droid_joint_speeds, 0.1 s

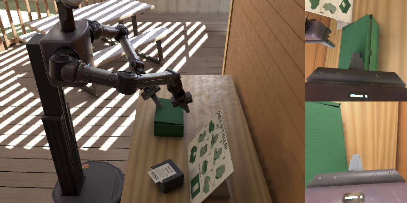R joints 78 6 -99 53 -50 -12 43, 657 30 917, 37 21 -91, 93 0 38, 0. L joints 55 56 -95 113 -6 -28 9, 496 75 918, 59 -48 -65, -74 0 -67, 0. Torso joints 820. Base. Camera 578 -1401 1950, -7 82 -56, 100 7 -2

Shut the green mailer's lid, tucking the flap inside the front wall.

[0.16, 0.69, 0.10, 0.79, -0.17, -0.06, 0.06, 0.97, -0.02, -0.11, -0.20, -0.22, 0.25, 0.11, -0.09, 1.00, 0.003, 0.000, 0.000, 0.00]
